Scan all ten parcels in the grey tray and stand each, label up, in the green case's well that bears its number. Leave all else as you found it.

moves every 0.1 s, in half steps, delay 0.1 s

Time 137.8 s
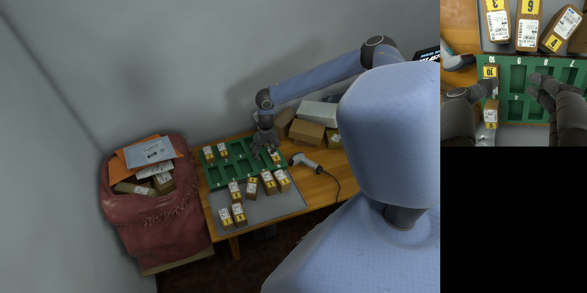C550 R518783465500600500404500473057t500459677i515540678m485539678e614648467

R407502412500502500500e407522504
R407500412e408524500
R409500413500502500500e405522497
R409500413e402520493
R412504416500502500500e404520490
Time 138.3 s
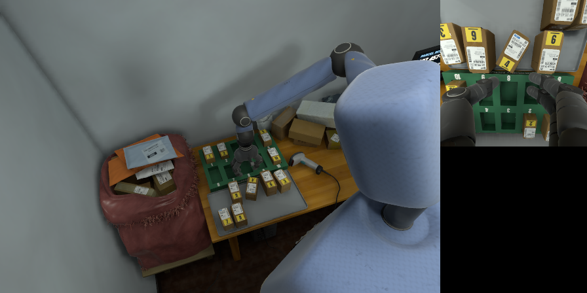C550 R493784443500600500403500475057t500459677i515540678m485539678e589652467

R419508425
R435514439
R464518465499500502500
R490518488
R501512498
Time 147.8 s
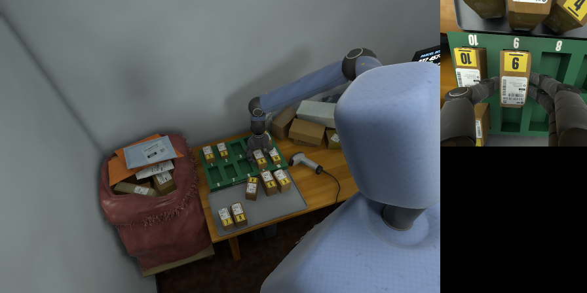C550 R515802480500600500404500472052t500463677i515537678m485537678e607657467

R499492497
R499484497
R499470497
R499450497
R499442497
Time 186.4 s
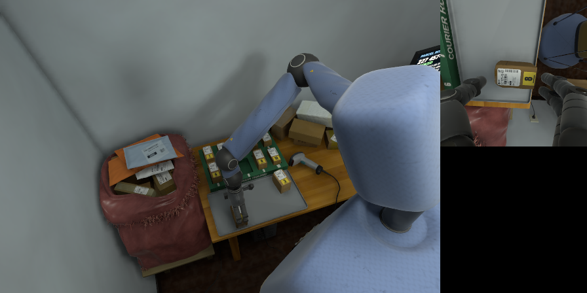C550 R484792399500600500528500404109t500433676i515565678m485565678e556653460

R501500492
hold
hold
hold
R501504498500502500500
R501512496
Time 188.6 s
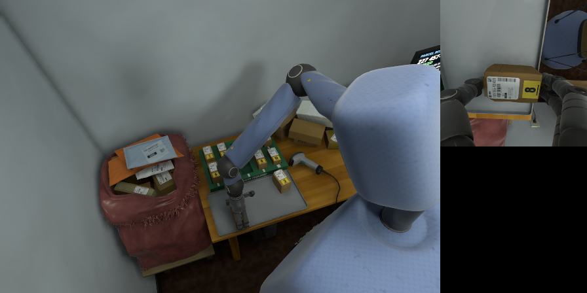C550 R485804398500600500527500404101t500437676i515560678m485561678e555662459

Rt500497500i500495500m500495500
Ri500495500m500495500
Ri500495500m500495500
Ri500495500m500495500
Rt500505500i500499500m500499500
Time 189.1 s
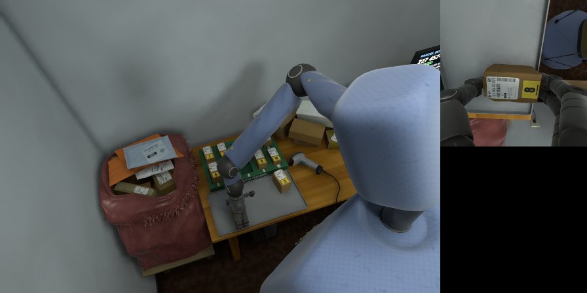C550 R485804398500600500527500404097t500434676i515554678m485554678e555662459

Rt500512501i500496500m500496500
Rt500518500i500490499m500490499
Rt500521499i500485499m500485499
Rt500519499
Rt500521499i500483499m500483499
R499490497
R499476497
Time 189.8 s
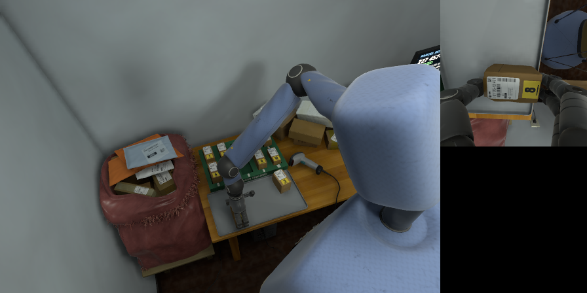C550 R485804398500600500527500404092t500439676i515554678m485554678e555662459

R501454509
R505434527e529446519
R509430557e545438523
R514446588500500500500e565444526
R516464611e573458523
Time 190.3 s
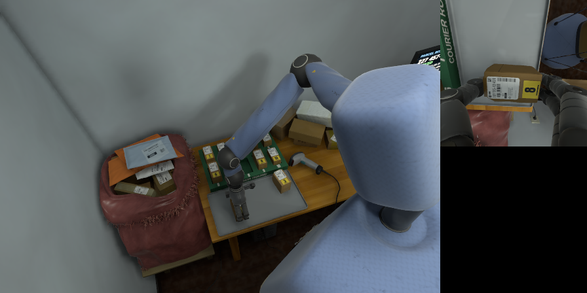C550 R486791406500600500528500404092t500439676i515554678m485554678e564650463

R520474618e570462520
R520476618
R519478616
R518474618
R519476616e548474507
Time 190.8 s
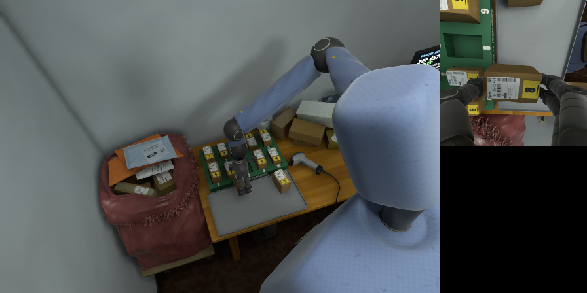C550 R491785438500600499528499404092t500439676i515554678m485554678e580642467

R519480616e537476505
R518490611e531488503
R516512595e516506502
R511540568
R508550537
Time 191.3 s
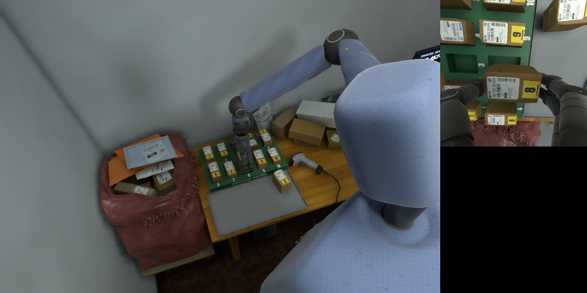C550 R495785466500600499528499404092t500439676i515554678m485554678e587640468

R503536516
R499520502
R499510497
R500504496
R500502496
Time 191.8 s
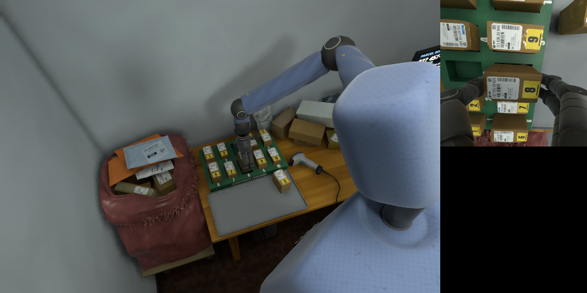C550 R496793470500600500527500404092t500439676i515554678m485554678e586644468

hold
hold
hold
hold
R500498496500498500500
R500502496
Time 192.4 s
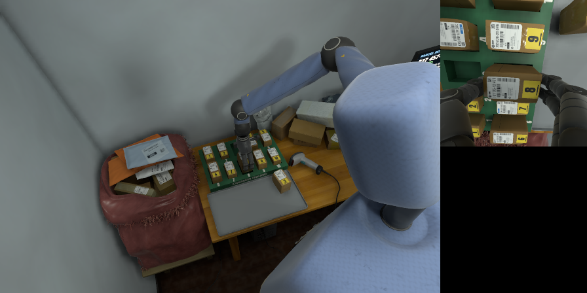C550 R496794470500600500528500404092t500439676i515554678m485554678e586645468

R500506496500498500500
R500506496
R500506496
R499506497
R499506497
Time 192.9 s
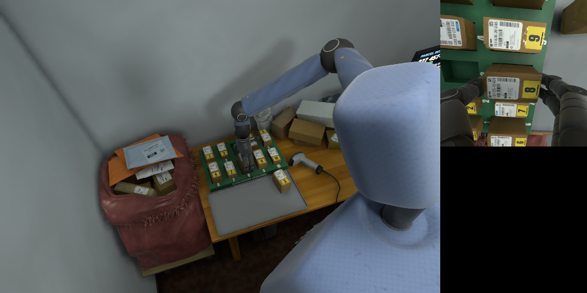C550 R496796469500600499529500404092t500439676i515554678m485554678e585646467

R499506497
R499506497
R501508498
R501508498
R499506497
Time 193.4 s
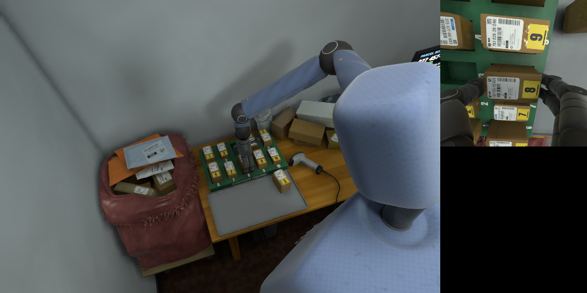C550 R496799469500600499529500404092t500439676i515554678m485554678e585648467

R499506497
R499506497
R501508498
R499506497
R501506498
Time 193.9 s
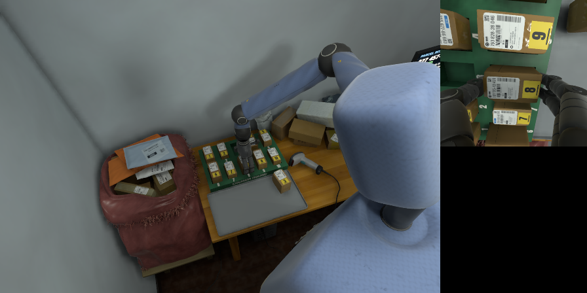C550 R496802469500600499529499404092t500439676i515554678m485554678e584650467

R499506497
R501506498
R499506497e490504498
R501502498
R499496497
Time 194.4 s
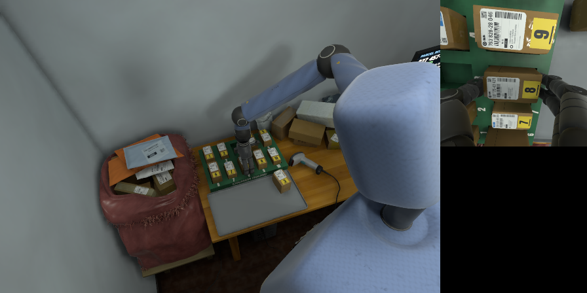C550 R496804469500600500529500404092t500439676i515554678m485554678e583651467

Re504512500
hold
hold
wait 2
Rt500514500i500488500m500488500
R501498498t500504500i500496500m500496500
